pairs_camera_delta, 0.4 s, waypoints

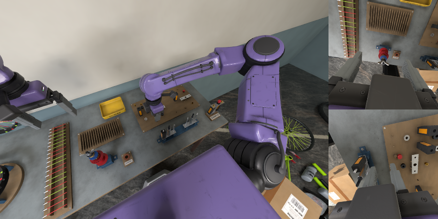R -44 33 565, 0 59 81, -47 -71 52, 32. L -357 26 359, 0 58 82, 89 -37 26, 94. Base. Head -27 55. Camera 620, 0 -58 -82

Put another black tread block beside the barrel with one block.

R: position x=-69 y=-76 z=+95 rotation rx=+0.3 ry=+0.1 rz=+0.5 | L: position x=+0 y=+0 z=+0 | base forward=+0 left=+0 turn_left=+0.0
